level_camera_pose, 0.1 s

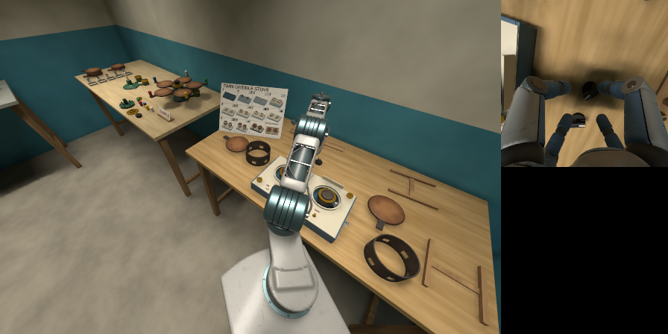R 310 639 732, 0 100 -2, 92 1 39, 68, tips 0 -43 157, 43 0 157, 0 44 157, -43 0 158. Base. Head -19 48. Camera 717, 0 74 67, 100 0 0
R577660433500600498592501539068t500500500i500500500m500500500r500500500 B500500500 E500500

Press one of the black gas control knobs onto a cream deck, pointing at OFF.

R579666436500600500591500541068
